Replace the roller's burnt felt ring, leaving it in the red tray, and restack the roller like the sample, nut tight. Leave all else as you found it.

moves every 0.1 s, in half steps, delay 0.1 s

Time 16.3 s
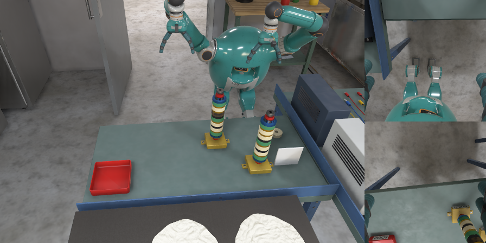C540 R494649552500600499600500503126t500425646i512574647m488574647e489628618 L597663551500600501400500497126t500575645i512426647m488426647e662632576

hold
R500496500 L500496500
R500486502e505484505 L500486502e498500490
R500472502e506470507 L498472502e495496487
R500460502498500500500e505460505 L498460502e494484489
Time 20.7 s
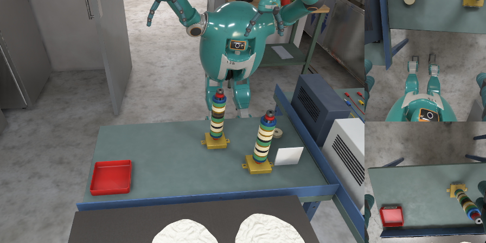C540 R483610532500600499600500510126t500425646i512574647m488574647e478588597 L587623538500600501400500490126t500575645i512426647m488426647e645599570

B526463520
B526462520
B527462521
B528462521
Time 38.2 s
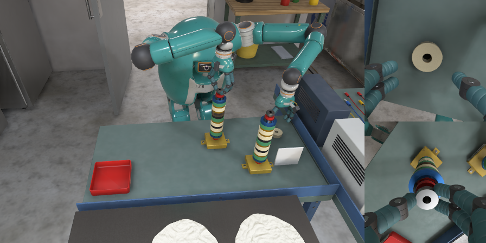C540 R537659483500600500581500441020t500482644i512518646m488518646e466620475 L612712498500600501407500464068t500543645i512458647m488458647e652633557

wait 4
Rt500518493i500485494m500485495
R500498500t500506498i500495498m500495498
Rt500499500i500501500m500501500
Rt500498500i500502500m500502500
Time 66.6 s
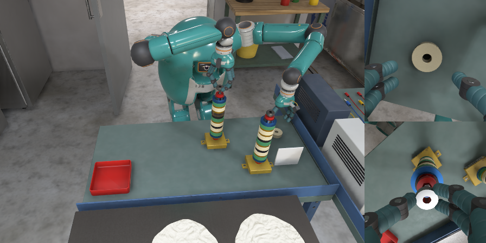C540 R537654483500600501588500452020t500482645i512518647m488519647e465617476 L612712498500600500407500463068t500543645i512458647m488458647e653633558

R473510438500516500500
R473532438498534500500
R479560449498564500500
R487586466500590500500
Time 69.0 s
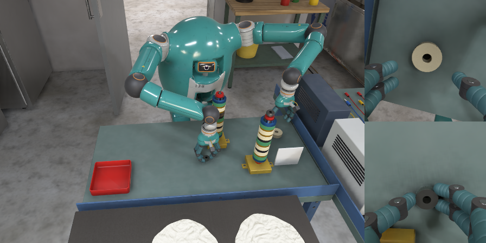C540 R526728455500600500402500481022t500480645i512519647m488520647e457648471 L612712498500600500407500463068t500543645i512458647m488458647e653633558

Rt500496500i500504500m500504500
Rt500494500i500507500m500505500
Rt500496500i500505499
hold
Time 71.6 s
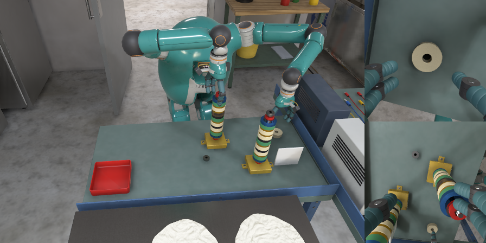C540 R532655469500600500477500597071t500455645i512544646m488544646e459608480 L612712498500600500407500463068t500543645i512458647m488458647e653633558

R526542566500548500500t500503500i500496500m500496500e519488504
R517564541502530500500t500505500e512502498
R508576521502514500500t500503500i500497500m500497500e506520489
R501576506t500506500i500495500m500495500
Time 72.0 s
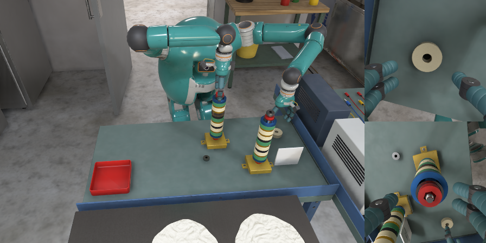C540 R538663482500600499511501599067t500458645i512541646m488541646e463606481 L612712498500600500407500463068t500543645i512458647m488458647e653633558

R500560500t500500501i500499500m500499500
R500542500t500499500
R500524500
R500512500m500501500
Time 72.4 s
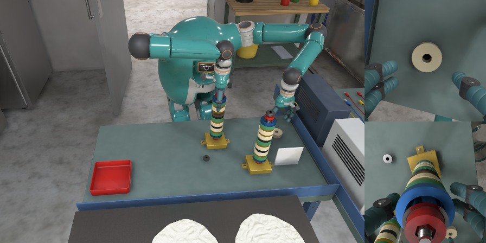C540 R538676483500600500513500599062t500460646i512539646m488539646e464611478 L612712498500600500407500463068t500543645i512458647m488458647e653633558

Rt500504500i500496500m500496500
R500502500t500505500i500495500m500495500
Rt500505500i500495500m500495500
Rt500505500i500495500m500495500
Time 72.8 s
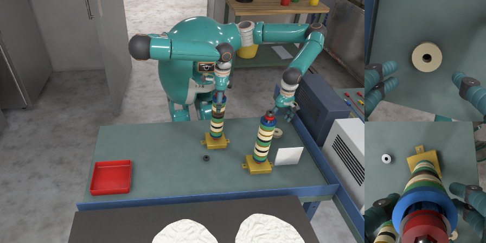C540 R538678483500600500513500599058t500462646i512537646m488537647e464612478 L612712498500600500407500463068t500543645i512458647m488458647e653633558

Rt500505500i500495500m500495500
Rt500505500i500495500m500495500
Rt500499500i500495500m500500501
Rt500506498i500496499m500496499
Rt500514497i500492498m500490498
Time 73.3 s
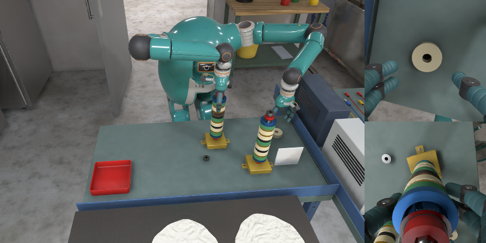C540 R538678483500600500513500599051t500464646i512531647m488533647e464612478 L612712498500600500407500463068t500543645i512458647m488458647e653633558

Rt500520495i500488497m500486497
hold
Rt500519495i500486497m500486497
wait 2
R500490500
R500476500
R500456500
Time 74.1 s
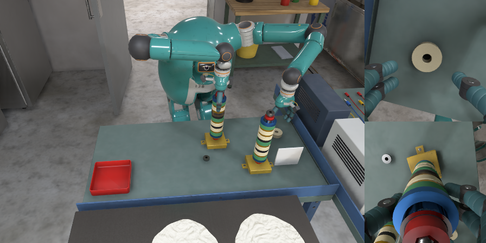C540 R538677483500600500513500599047t500467645i512531646m488532647e464612478 L612712498500600500407500463068t500543645i512458647m488458647e653633558

R500442500
R500430500
R500426500
R498430500
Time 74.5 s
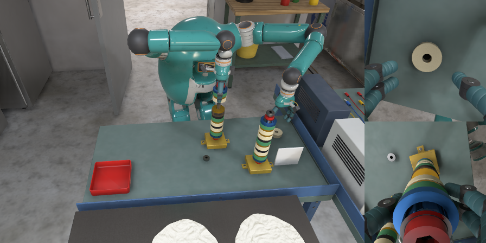C540 R538664483500600500513500599047t500467645i512531646m488532647e463608480 L612712498500600500407500463068t500543645i512458647m488458647e653633558

R492440500
R479458498
R465478497
R450494496e451496510
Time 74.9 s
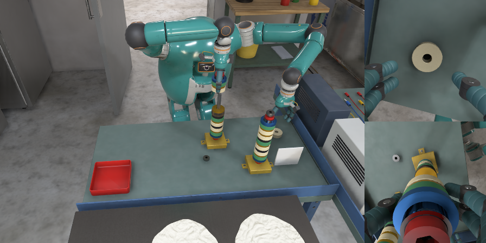C540 R535654483500600500513500599047t500467645i512531646m488532647e461604482 L612712498500600500407500463068t500543645i512458647m488458647e653633558

R442508496
R446530495
R454556495
R467578497
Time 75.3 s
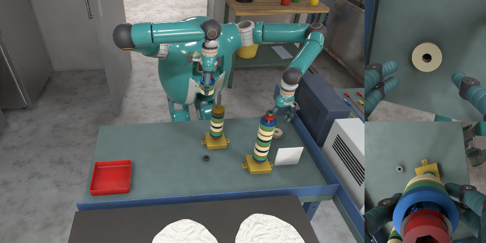C540 R523658482500600500513500599047t500467645i512531646m488532647e450605484 L612712498500600500407500463068t500543645i512458647m488458647e653633558

R473592498
R475598499
R477602499e481538490
R477604499e486534491
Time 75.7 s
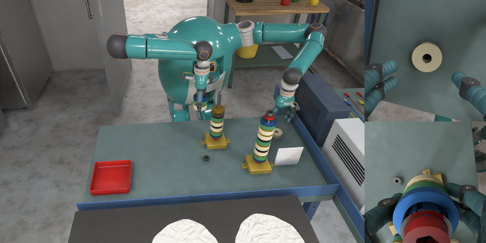C540 R518678481500600500513500599047t500467645i512531646m488532647e444613482 L612712498500600500407500463068t500543645i512458647m488458647e653633558

R477602499
R477598499
R475602499
R477598499
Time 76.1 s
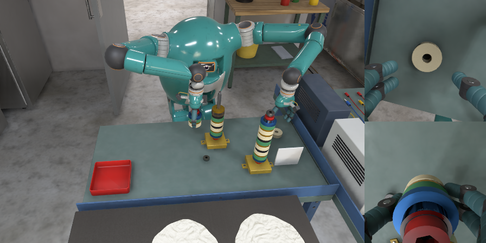C540 R513701481500600500513500599047t500467645i512531646m488532647e441622479 L612712498500600500407500463068t500543645i512458647m488458647e653633558

R480592500
R486578501e502536491
R490564500e505528493
R494546499e507522494
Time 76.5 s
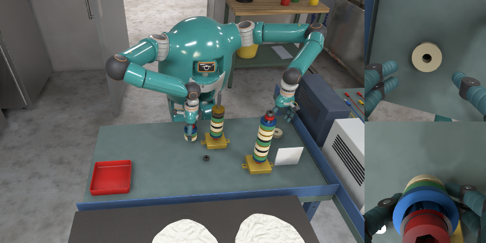C540 R509720481500600500513500599047t500467645i512531646m488532647e440632477 L612712498500600500407500463068t500543645i512458647m488458647e653633558

R498536500
R500522500
R500514500
R500508500
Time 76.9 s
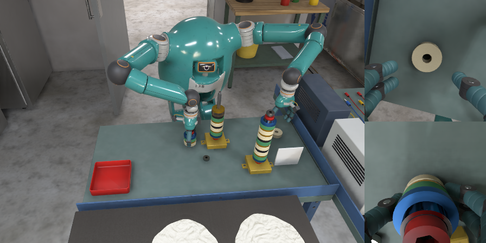C540 R508727481500600500513500599047t500467645i512531646m488532647e441636476 L612712498500600500407500463068t500543645i512458647m488458647e653633558

R500504500t500514497i500489498m500489498
Rt500505499i500496499m500496499
Rt500499500i500501500m500501500
Rt500498500i500502500m500502500
Rt500497500i500503500m500503500
Rt500496500i500504500m500504500
Rt500492500i500509500m500509500
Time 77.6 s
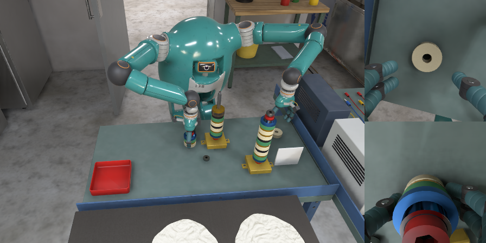C540 R508728481500600500513500599052t500464645i512533646m488534647e441637476 L612712498500600500407500463068t500543645i512458647m488458647e653633558

Rm500507500
Rt500496500
hold
hold
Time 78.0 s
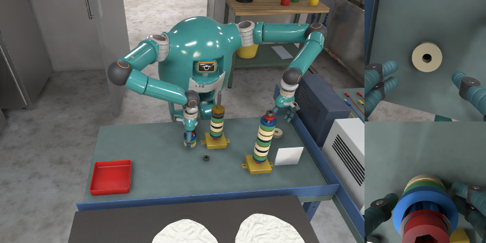C540 R508728481500600500513500599067t500457645i512541646m488541647e441637476 L612712498500600500407500463068t500543645i512458647m488458647e653633558

hold
R500488500
R500470500
R500446500
R500426500t500498500i500502500m500502500
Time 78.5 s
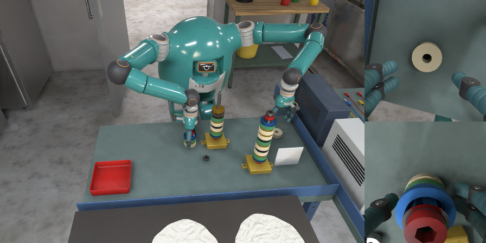C540 R508725481500600500513500599068t500457645i512542646m488542647e441635476 L612712498500600500407500463068t500543645i512458647m488458647e653633558

R506412501e489450515
R515408501t500498500m500502500e501450512
R531406502e518452506
R544406503
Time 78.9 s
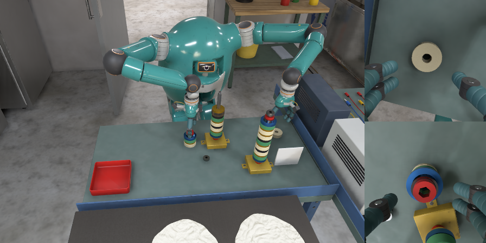C540 R510707481500600500513500599071t500456645i512543646m488543647e439626479 L612712498500600500407500463068t500543645i512458647m488458647e653633558

R556402503
R560404504
R562404503
R560404506
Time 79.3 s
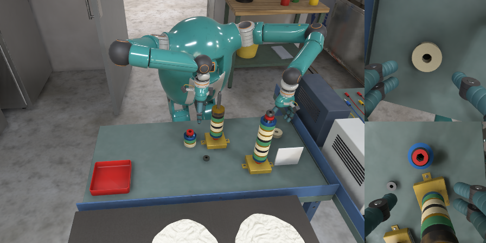C540 R520687482500600500513500599071t500455645i512544646m488543647e447617479 L612712498500600500407500463068t500543645i512458647m488458647e653633558

R560406506
R558414504e555456511
R546450503e544472507
R531490504t500504500i500496500m500497500
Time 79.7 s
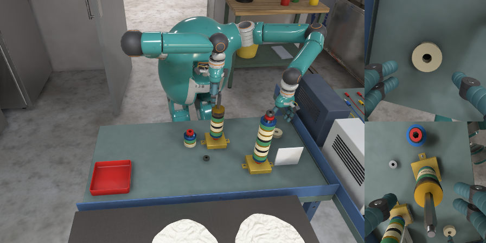C540 R533667483500600500513500599071t500455645i512544646m488543647e459608480 L612712498500600500407500463068t500543645i512458647m488458647e653633558

R516538501i500497500
R506572499t500503500i500497500m500497500
R500580500t500504500i500497500m500497500
R498564500t500501500i500499500m500499500
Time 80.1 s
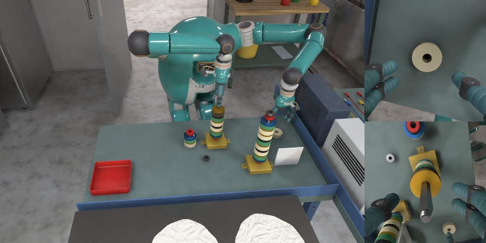C540 R538672483500600500513500599066t500458645i512541646m488541647e464610479 L612712498500600500407500463068t500543645i512458647m488458647e653634558

R498546500
R500530500t500499500
R500516500
R500508500
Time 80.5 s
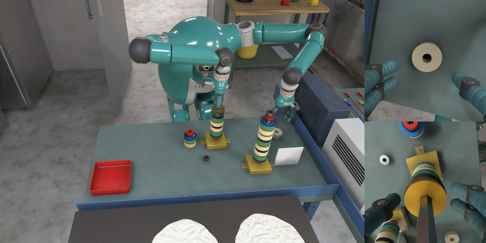C540 R538683483500600500513500599063t500460645i512540646m488540647e464615476 L612712498500600500407500463068t500543645i512458647m488458647e653633558

hold
hold
Rt500504500i500496500m500496500
Rt500505500i500495500m500495500
Rt500505500i500495500m500495500
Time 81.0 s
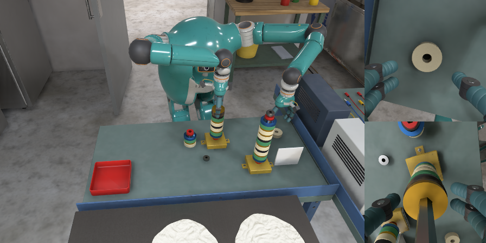C540 R538684483500600500513500599063t500460645i512539646m488540647e464615476 L612712498500600500407500463068t500543645i512458647m488458647e653633558

Rt500505500i500495500m500495500
Rt500505500i500495500m500495500
Rt500505500i500495500m500495500
Rt500499500i500495500m500499500
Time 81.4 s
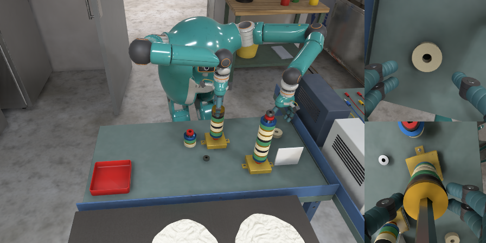C540 R538684483500600500513500599051t500466646i512533646m488534647e464615476 L612712498500600500407500463068t500543645i512458647m488458647e653633558

Rt500502500i500499500m500498500
Rt500507498i500497499m500495499
Rt500512498i500494499m500492499
Rt500513497i500492498m500491498
Rm500490498
Ri500492498
Ri500492499
hold
R500498500 L500502500
R500490500 L500510500
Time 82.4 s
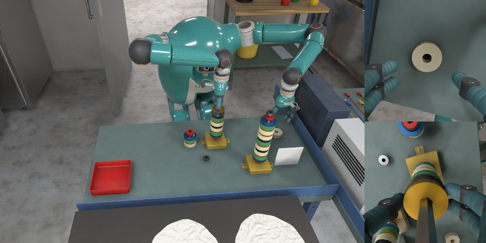C540 R538684483500600500513500599048t500467645i512531646m488533647e464615476 L612712498500600500407500463068t500543645i512458647m488458647e653633558

R500478500 L500522498
R500458500 L499538496t500496500i500503500m500503500
R500440500 L499552494t500498500i500502500m500502500
R500432500e497468515 L499552494t500496500i500503500m500503500
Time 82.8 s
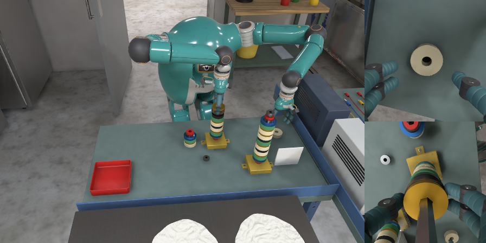C540 R538679483500600500513500599048t500467645i512531647m488533647e464614477 L612717498500600500407500463067t500542645i512458647m488458647e652636556

R502430500e499466516 L497544496t500501500i500501500m500501500
R502428500 L500530498t500501500
R498432498 L500522500
R491436496 L500510500
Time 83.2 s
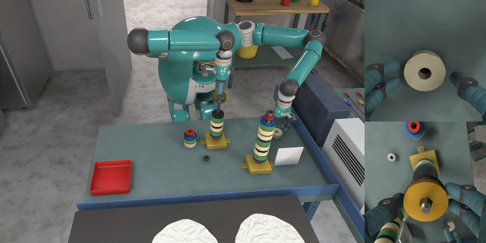C540 R538665483500600500513500599048t500467645i512531647m488533647e463607480 L612726497500600500407500463063t500541646i512460647m488460647e652640554

R482446492 L500504500t500496500i500504500m500504500
R461464478 Lt500495500i500505500m500505500
R438482466 Lt500495500i500505500m500505500
R420500458 Lt500495500i500505500m500505500
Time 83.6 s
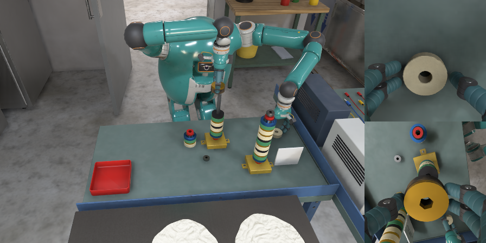C540 R533653481500600500513500599048t500467645i512531647m488533647e459604482 L612728497500600500407500463058t500538646i512463647m488463647e652641554

R410516453 Lt500495500i500505500m500505500
R408534452e421524515 Lt500495500i500505500m500505500
R412546453 Lt500500499i500501500m500505500
R415552455 Lt500496499i500503499m500503499
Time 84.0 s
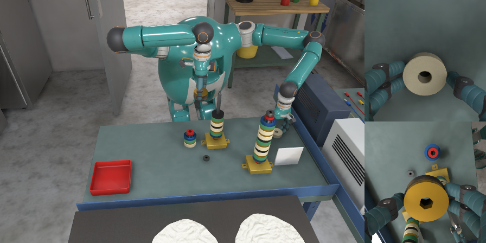C540 R515656471500600500513500599048t500467645i512531647m488533647e442608485 L612728497500600500407500463050t500534646i512467647m488468647e652641554

R415556455 Lt500491498i500506498m500505498
R413558455 Lt500487497i500509498m500507498
R413560455 L500498500t500488498
R415558457 L500492500t500488498m500508499
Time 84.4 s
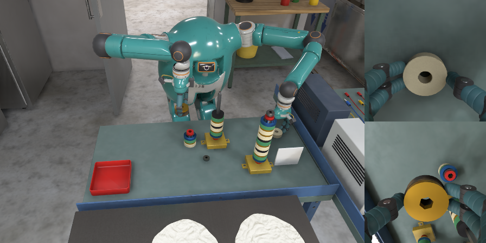C540 R496668461500600500513500599048t500467645i512531647m488533647e427616489 L612727497500600500407500463048t500534645i512468646m488469646e652641554

R415558455 L498484500
R415558455 L492474500
R413558455e467514525 L482464500
R413558455 L461446498
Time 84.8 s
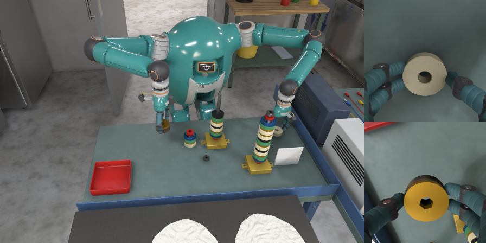C540 R478681451500600500513500599048t500467645i512531647m488533647e417622494 L611724497500600500407500463048t500533645i512468646m488468647e652640554

R415556455 L442432496
R413558457 L432422496e478460472
R413560455 L425416495
R413558455 L425414495
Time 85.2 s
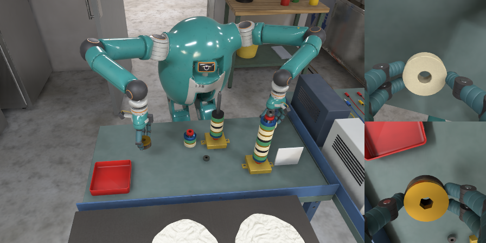C540 R459694442500600500513500599048t500467645i512531647m488533647e412625498 L600711496500600500407500463048t500533645i512468646m488468647e649634550

R415556455 L425414495
R417556456 L425414495
R422554457 L425416495
R433546465e509514486 L425414495e452452467
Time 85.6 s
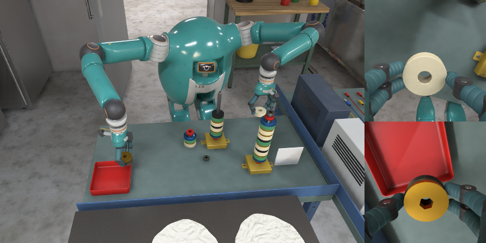C540 R441707432500600500513500599048t500467645i512531647m488533647e411630498 L584692495500600500407500463048t500533645i512468646m488468647e641625543

R452532475 L425414495e447446470
R474516485 L425414495e445448473
L425416495e443456471
R498502500 L425416495
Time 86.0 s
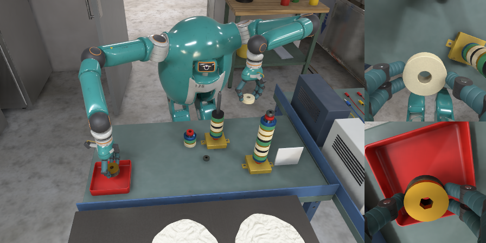C540 R430714426500600500513500599048t500467645i512531647m488533647e413632495 L568673494500600500407500463048t500533645i512468646m488468647e630614536

L425416495
L426434497
L428450497
L436472495
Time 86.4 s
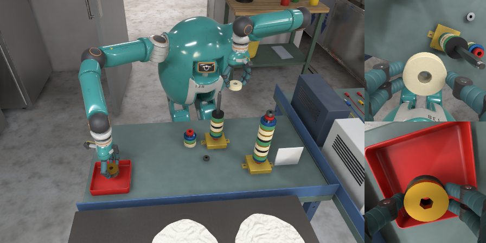C540 R430714426500600500513500599048t500467645i512531647m488533647e413633495 L552657494500600500407500464048t500533645i512468646m488468647e616606531

L442488496
L454498497
L469500498
L485500499
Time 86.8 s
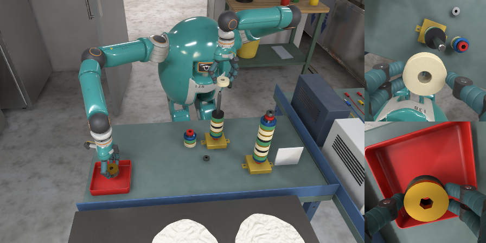C540 R430714426500600500513500599048t500467645i512531647m488533647e413633495 L540653493500600501407501464048t500533645i512468646m488468647e605604527

hold
hold
R500506500
R500516500 L500500500
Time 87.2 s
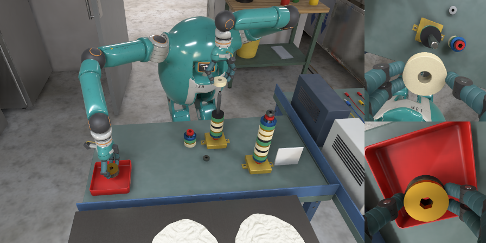C540 R430714426500600500513500599048t500467645i512531647m488533647e413633495 L538653493500600500407500464048t500533645i512468646m488468647e604603526

R502530500
R502540500
R500540500
R500532500
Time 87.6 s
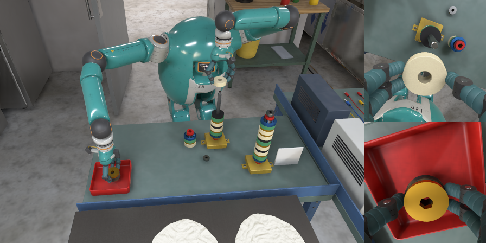C540 R430722426500600500513500599048t500467645i512531647m488533647e413635494 L538653493500600500407500464048t500533645i512468646m488468647e604604526

R500524500
R500514500
R500506500
R500504500t500509499i500494499m500493499
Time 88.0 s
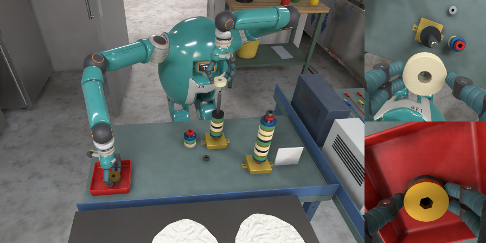C540 R430726426500600500513500599048t500467645i512531647m488533647e414637493 L538653493500600500407500464048t500533645i512468646m488468647e604604526

Rt500503500i500498500m500498500
Rt500499500i500501500m500501500
Rt500498500i500502500m500502500
Rt500497500i500504500m500503500
Rt500496500i500504500m500504500
Rt500496500i500505500
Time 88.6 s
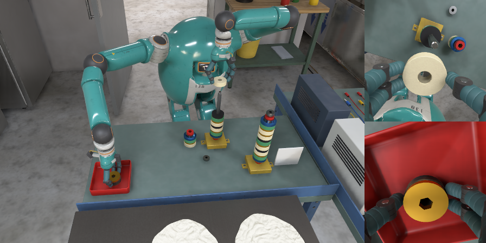C540 R430726426500600500513500599053t500465646i512533647m488535647e414638492 L538653493500600500407500464048t500533645i512468646m488468647e604604526

Rm500502500
R500498500
R500492500
R500486500
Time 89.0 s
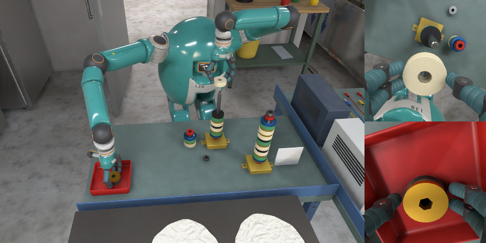C540 R430726426500600500513500599060t500461646i512538647m488538647e414638492 L538653493500600500407500464048t500533645i512468646m488468647e604604526

R500486500
hold
R500496500
hold
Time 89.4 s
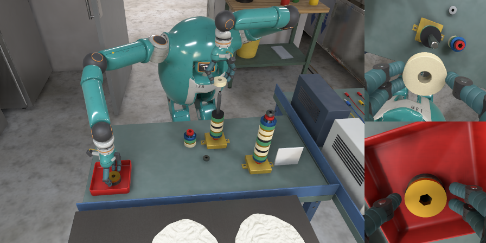C540 R430724426500600500513500599060t500461646i512538647m488538647e414637493 L538653493500600500407500464048t500533645i512468646m488468647e604603526

hold
hold
L500502490
L501506477
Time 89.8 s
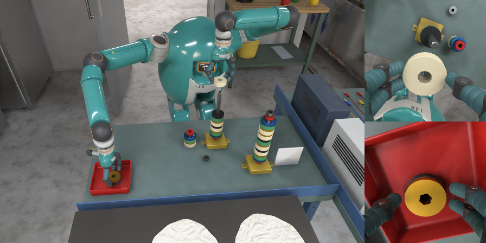C540 R430724426500600500513500599060t500461646i512538647m488538647e414637493 L538653493500600500407500464048t500533645i512468646m488468647e604604526

L501510465
L500512459498500500500
L499520467
L500528482
